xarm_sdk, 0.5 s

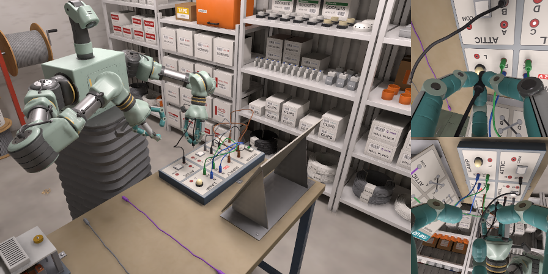R 416 -88 311, 34 46 -82, -71 70 10, 44, tips 0 -30 133, 26 15 132, -26 15 133. L 446 99 189, 3 -35 -93, -16 92 -35, 7, tips 0 12 145, 9 -5 146, -11 -6 146. Base. Camera 1012 -833 841, -41 76 -50, 88 47 -1
right.set_servo_cartesian([415.5, -87.6, 311.4, 173.4, 34.2, -138.1])
right.set_gripper_position(262)
right.move_thumb(0.0, -30.0, 133.2)
right.move_index(25.6, 14.7, 132.5)
right.move_middle(-26.1, 15.0, 132.7)
left.set_servo_cartesian([446.0, 98.5, 188.9, -159.3, -1.9, -170.7])
left.set_gripper_position(41)
left.move_thumb(0.0, 12.0, 145.2)
left.move_index(8.7, -4.7, 145.7)
left.move_middle(-11.1, -5.7, 145.8)
base.move(0.0, 0.0, 0.0)

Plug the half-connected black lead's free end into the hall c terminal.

right.set_servo_cartesian([394.1, -219.4, 223.9, 168.1, 17.2, -162.7])
right.set_gripper_position(261)
right.move_thumb(0.0, -29.4, 132.4)
right.move_index(25.6, 14.8, 132.4)
right.move_middle(-25.6, 14.8, 132.9)
left.set_servo_cartesian([427.9, 167.2, 128.4, -162.9, -1.3, -135.6])
left.set_gripper_position(47)
left.move_thumb(0.0, -4.2, 135.5)
left.move_index(-14.2, 7.4, 128.7)
left.move_middle(13.2, 7.1, 128.7)
base.move(0.1, 0.0, 0.0)
